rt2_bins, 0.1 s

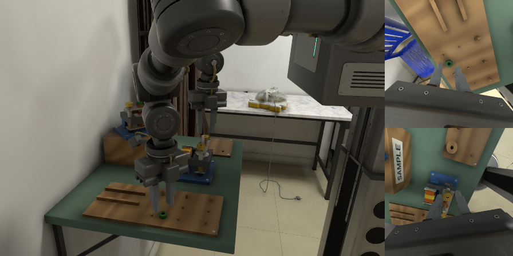R 398 -8 133, 0 0 -100, -92 -38 0, 31. L 480 273 48, 0 0 -100, -72 -69 0, 29. Base. Camera 365 804 435, 9 -93 -35, -99 -10 2

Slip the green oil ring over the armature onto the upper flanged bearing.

0 127 112 129 128 128 128 115 128 128 128 128 128 128 189 128 128 128
